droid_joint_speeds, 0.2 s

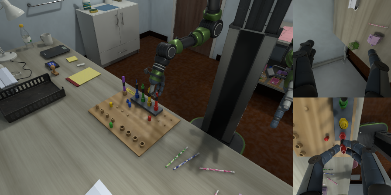R joints 13 -18 109 9 -52 165, 407 -282 145, 0 0 -100, -100 2 0, 7, tips 0 -12 145, 12 11 147, -12 13 147. L joints 0 -3 132 0 -110 0, 546 222 406, 86 0 -51, -51 0 -86, 126, tips 0 75 145, 12 -74 147, -12 -74 147. Torso joints 777. Base. Camera 1047 142 775, -60 -46 -65, -60 80 -1

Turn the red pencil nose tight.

[0.00, -0.01, 0.01, 0.00, 0.00, 0.00, 1.00, 0.000, -0.008, 0.001, 0.000, 0.000, 0.000, 0.000, 0.000, 0.000, 0.00, -0.01, 0.01, 0.00, 0.00, 0.00, 0.00, 0.000, 0.000, 0.000, 0.000, 0.000, 0.000, 0.000, 0.000, 0.000, 0.000, 0.000, 0.000, 0.00]
